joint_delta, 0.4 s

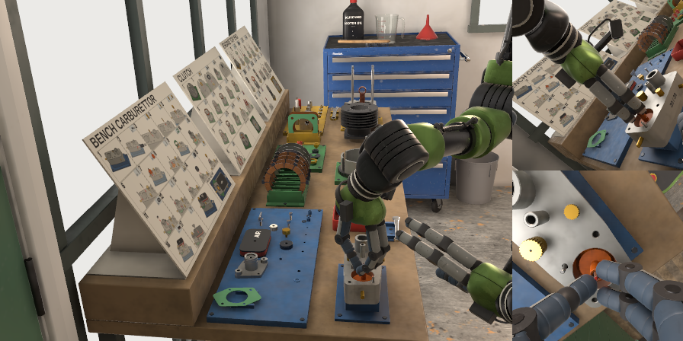R joints -41 10 89 -39 -96 -98, 460 25 84, -3 1 -100, -69 73 3, 0, tips 0 -9 145, 12 8 147, -12 6 146. L joints 31 -19 101 59 -108 -63, 380 137 163, 56 -83 6, -51 -40 -76, 126, tips 0 75 145, 12 -74 147, -12 -74 147. Torso joints 776. Base. Camera 622 869 608, 1 -93 -37, -100 1 -6

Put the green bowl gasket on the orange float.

R500500501500500500513t500493500i500507499m500508501 B500500500
